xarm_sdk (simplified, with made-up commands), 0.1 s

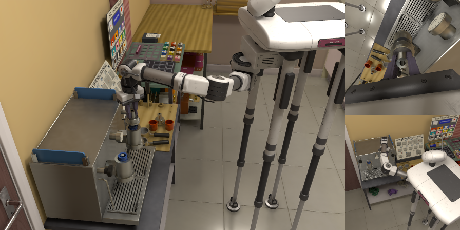R 783 117 355, 0 0 -100, 86 51 0, 23. Base. Camera 782 1364 1211, -12 -81 -57, -99 15 0
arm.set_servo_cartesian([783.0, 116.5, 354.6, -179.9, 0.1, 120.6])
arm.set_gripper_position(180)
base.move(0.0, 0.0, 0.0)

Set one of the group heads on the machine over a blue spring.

arm.set_servo_cartesian([784.0, 116.4, 350.6, -179.9, 0.2, 120.6])
arm.set_gripper_position(2)
base.move(-0.1, 0.0, 0.0)
